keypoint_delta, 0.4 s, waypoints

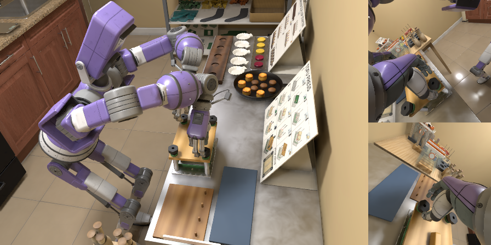R -14 789 777, 0 100 0, -35 0 -94, 43, tips 15 17 124, 24 75 125, 6 75 125, -10 40 66. L -85 788 974, 0 100 0, 39 0 92, 53, tips 15 -13 125, 23 -81 125, 6 -81 125, -10 -40 66. Base. Camera 936, -7 65 76, 99 10 0

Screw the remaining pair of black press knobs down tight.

R444487513471500507526500491t500500500i500499500m500500500r500500500 L549463535489500521510499477t500508500i500491500m499491500r500500500 B500500500
